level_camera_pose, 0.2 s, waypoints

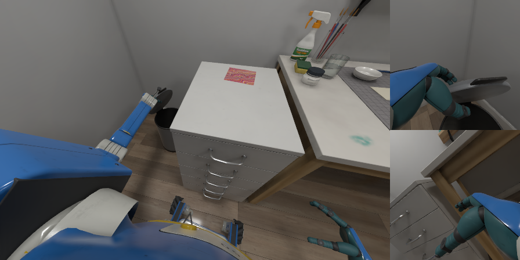R 399 532 44, -82 17 54, 54 -9 84, 96, tips 15 -12 123, 21 106 124, 4 106 125. L -273 549 728, 29 71 64, 89 5 -46, 70, tips 15 -4 124, 21 -89 125, 4 -90 125. Base. Head 20 50. Camera 1089, 0 77 64, 100 0 0
R600633261418517554554491584096t500500500i500500500m500500500 L432637432529571564589505454070t500500500i500500500m500500500 B500500500 E500500

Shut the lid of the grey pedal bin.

L431646426524570567589511456070m500501500
